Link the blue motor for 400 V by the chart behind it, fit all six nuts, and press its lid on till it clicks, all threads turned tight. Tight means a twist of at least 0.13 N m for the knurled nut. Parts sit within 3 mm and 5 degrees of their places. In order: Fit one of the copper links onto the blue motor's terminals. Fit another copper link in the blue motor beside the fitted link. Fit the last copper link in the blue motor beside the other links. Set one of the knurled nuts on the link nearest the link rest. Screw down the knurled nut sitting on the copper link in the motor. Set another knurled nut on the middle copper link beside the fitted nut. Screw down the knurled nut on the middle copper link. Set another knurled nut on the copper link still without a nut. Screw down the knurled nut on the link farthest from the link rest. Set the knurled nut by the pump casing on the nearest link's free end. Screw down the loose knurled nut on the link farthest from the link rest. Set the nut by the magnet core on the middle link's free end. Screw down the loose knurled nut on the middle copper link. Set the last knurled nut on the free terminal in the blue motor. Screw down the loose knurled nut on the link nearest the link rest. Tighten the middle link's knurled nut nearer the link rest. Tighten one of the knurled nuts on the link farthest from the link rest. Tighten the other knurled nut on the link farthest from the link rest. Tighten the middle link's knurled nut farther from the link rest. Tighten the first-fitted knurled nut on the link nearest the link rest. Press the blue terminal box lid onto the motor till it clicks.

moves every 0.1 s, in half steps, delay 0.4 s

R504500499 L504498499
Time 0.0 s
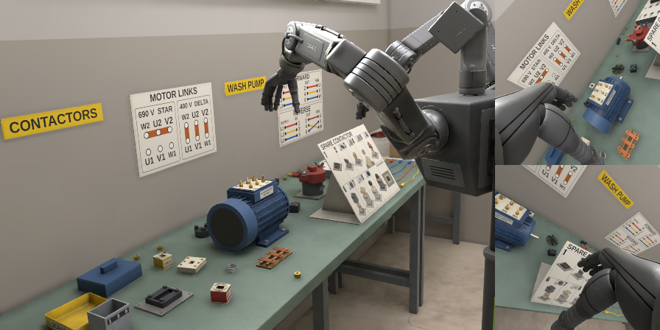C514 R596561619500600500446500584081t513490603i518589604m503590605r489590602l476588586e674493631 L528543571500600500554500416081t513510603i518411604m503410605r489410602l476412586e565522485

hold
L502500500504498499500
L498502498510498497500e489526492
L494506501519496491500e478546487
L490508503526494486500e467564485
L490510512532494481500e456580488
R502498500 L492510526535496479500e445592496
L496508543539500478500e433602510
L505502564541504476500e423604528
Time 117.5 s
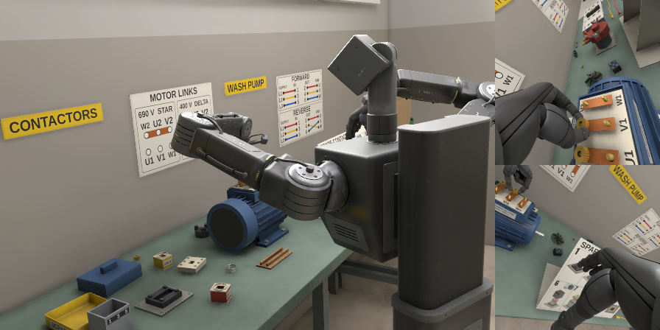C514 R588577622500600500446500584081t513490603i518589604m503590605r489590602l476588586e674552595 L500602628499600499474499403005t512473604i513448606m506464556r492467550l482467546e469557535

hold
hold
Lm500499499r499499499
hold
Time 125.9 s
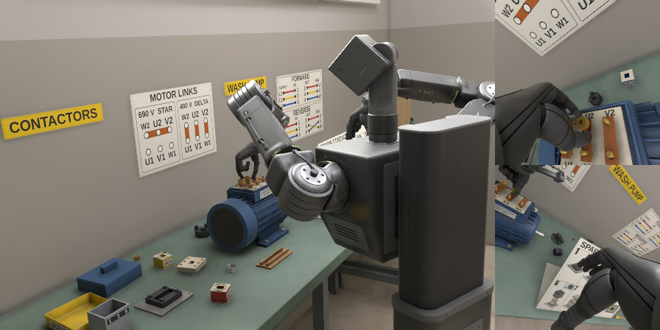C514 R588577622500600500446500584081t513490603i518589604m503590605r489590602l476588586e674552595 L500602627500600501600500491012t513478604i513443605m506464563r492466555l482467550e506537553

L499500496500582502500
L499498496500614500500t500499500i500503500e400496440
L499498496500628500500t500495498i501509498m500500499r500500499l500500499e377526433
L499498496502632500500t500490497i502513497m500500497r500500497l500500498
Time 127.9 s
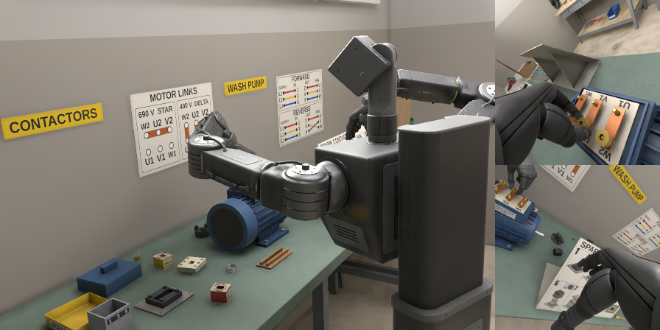C514 R588577622500600500446500584081t513490603i518589604m503590605r489590602l476588586e674552595 L500602628501600501409501458005t514473604i513449605m506463553r491466548l482466544e477567546

Lt501500500i499500500r500501501l500501501e505490503
L500498498500478500500t501500500i500499500l500501501
L500498498500438500500t501501500i500498500
L499498496500402500500t500501500i500498500e452458434
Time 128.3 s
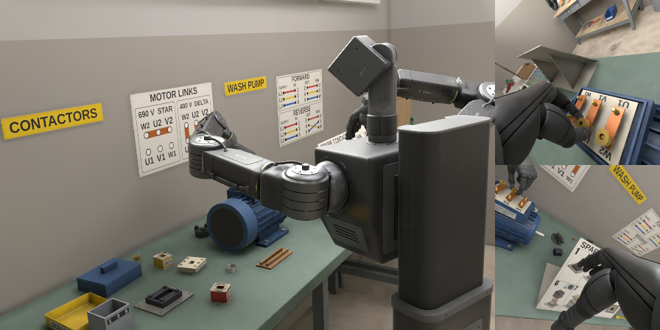C514 R588577621500600500446500584081t513490603i518589604m503590605r489590602l476588586e674552595 L500602628500600501409500458007t513474604i513448605m506463553r491465547l482465543e477567547

L499498494500380500500t500502500i500497500
L501498494502372498500t500502500i500497500e488406445
L503498495504370497500m500501502r500500501l501500501
L501498496504368497500t499501500m500500505r500500503l501502502
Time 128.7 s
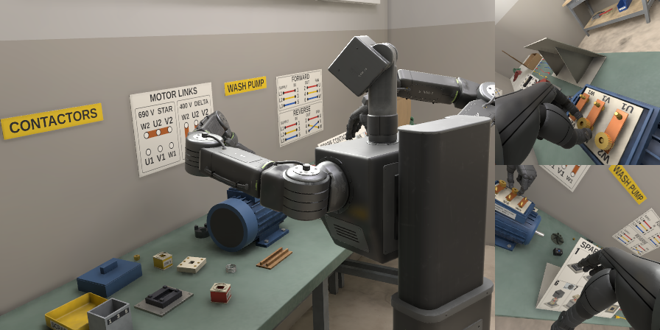C514 R588577622500600500446500584081t513490603i518589604m503590605r489590602l476588586e674552595 L500602628499600500423499436010t514476605i513446605m506463553r492466548l481466544e473563541

L501498496504368497500m499500506r500501503l501501504
L499496496504366497500m499500505r500500505
L498496498502366500500m500500504e575456545
L498496498502366500500m500501503l500500501e563496559
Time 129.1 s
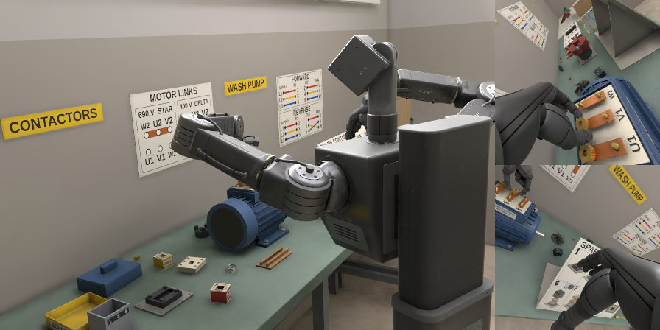C514 R588577621500600500446500584081t513490603i518589604m503590605r489590602l476588586e674552595 L500603627499600499494499400013t514478605i513443605m506463556r492466550l482467545e473547534

L500496500502366502500m500500502r500500502l500500501
L500498498502366502500m500500502l500500501e586512574
L501500496500366500500l500500501e613506578
L505498495500388500500l500500501e613502564
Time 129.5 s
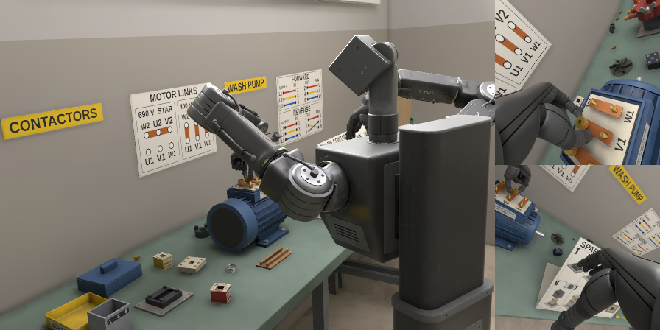C514 R588577621500600500446500584081t513490603i518589604m503590605r489590602l476588586e674552595 L500602627501600500556499417013t513478605i513443605m505463561r492466554l482467548e485537540

L506496497500428500500l500500501
L506496497
L501498496
hold
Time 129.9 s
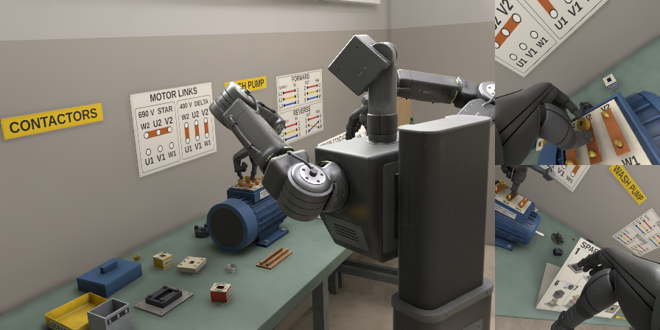C514 R588577622500600500446500584081t513490603i518589604m503590605r489590602l476588586e674552595 L499603627500600501597500476013t513478605i513443605m505464562r492466555l482467549e500537551

hold
Lt500496500i500503500
Lt500494500i500505500
hold
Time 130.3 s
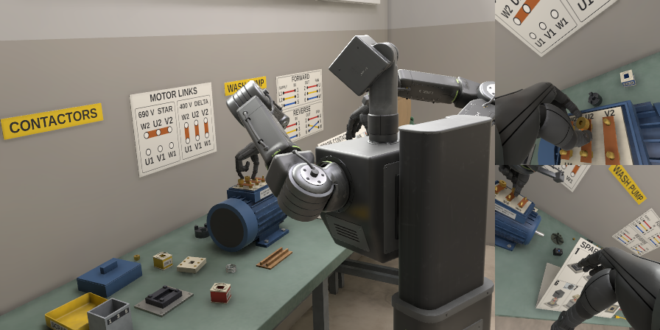C514 R588577621500600500446500584081t513490603i518589604m503590605r489590602l476588586e674552595 L500602627500600501600500490013t513478605i513443605m505464562r492466555l482467550e505538553

L499498496500508500500t500494500i500501500
L499498496500544500500t500497500e459496480
L499498496500582500500t500495498i501506498
L497498496500614500500t500491497i501512497m500500498r500500498l501500498e398498440
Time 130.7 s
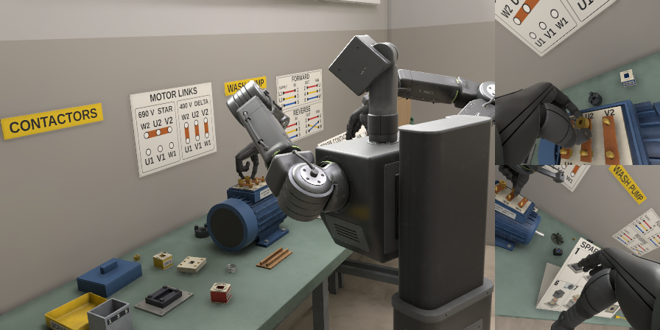C514 R588577622500600500446500584081t513490603i518589604m503590605r489590602l476588586e674552595 L500602627500600501600500490007t513474605i513446606m505464562r492466555l482467550e505538553

L497498496500626500500t500488495i502515495m500500497e385518434
L499498496502632500500r500500497
L500498498502632500500t500487496i502513496m500500497l501500498
L500496498502632500500r500500498
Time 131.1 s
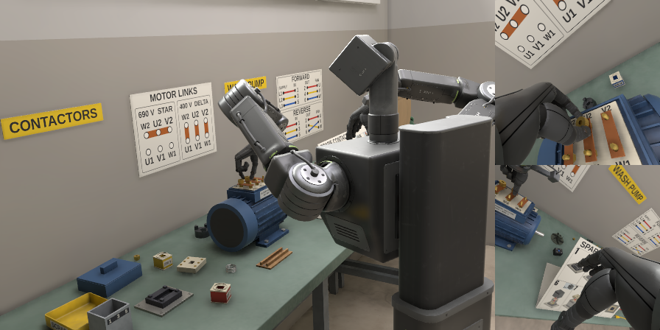C514 R588577622500600500446500584081t513490603i518589604m503590605r489590602l476588586e674552595 L500602627500600500590500456005t514472605i513447605m505463562r492466555l482467549e496536548

L500496498502632500500m500500497r500500498l500500498
L500498498502632500500
L498498498504632499500t501488496m500500497r500500498l500500498e452592493
L498498498504632499500
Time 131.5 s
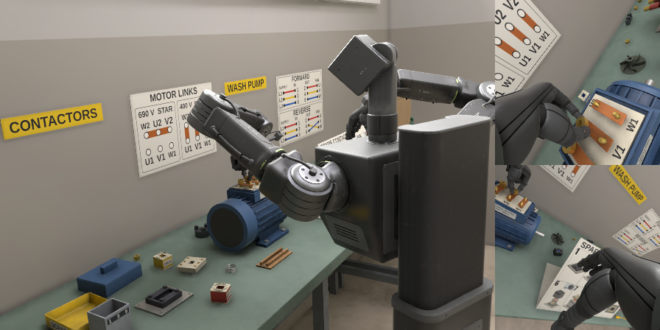C514 R588577621500600500446500584081t513490603i518589604m503590605r489590602l476588586e674552595 L500603627500600499537499407004t513472604i513447605m506463558r492466552l483467547e478542537

L498498498504634499500m500500498r500500498l500499498
L500498498502634500500e531568562
L502498498502628498500m500499498r500499498
L504498497504594497500
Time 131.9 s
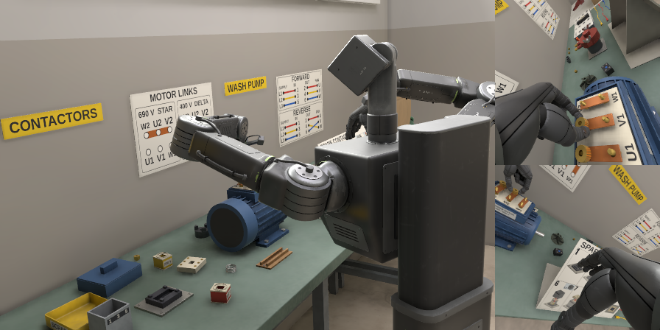C514 R588577621500600500446500584081t513490603i518589604m503590605r489590602l476588586e674552595 L500602627499600499456499410005t513472605i513448605m506463555r492467550l482467544e470556535

hold
hold
hold
Lr499499500l500499499
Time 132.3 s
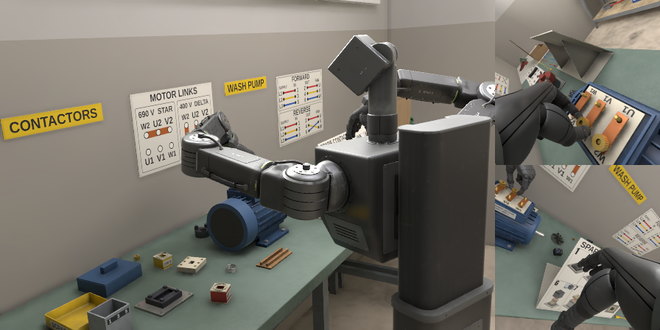C514 R588577622500600500446500584081t513490603i518589604m503590605r489590602l476588586e674552595 L500602628500600501411501455005t514473605i513448605m506462553r492466548l482466543e475566545

hold
Lt500493498i501506498
Lt500499500i500500501r501501500l500501501
L500498498498480500500t500501500i500499500
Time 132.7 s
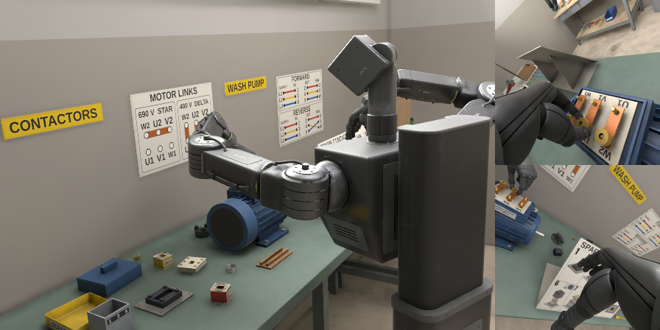C514 R588577621500600500446500584081t513490603i518589604m503590605r489590602l476588586e674552595 L500602628500600501409501459005t514473605i513448605m506462553r491465548l482465543e477567547

L500498498498440500500t500501500i500498500e468476458
L499498496500402500500t500501499i500498499
L499498494502378500500t500502500i500497500
L501498494502370498500t500503500i500497500
L501498496504370497500t500503500m500500501r500500501e511400464
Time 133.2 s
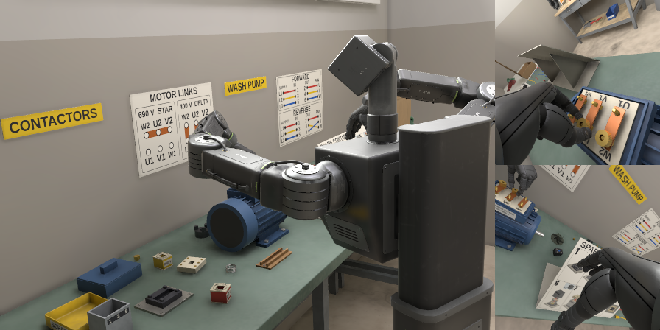C514 R588577622500600500446500584081t513490603i518589604m503590605r489590602l476588586e674552595 L500602628499600500418499443009t514476605i513447605m506462553r492466548l482466544e475566545

L504498497504370497500m500501504l500500501
L504498497504368497500m500502506r499500504l501501504
L501496496502368498500t499500500m500501506e581410528
L497496496502366500500m500500505
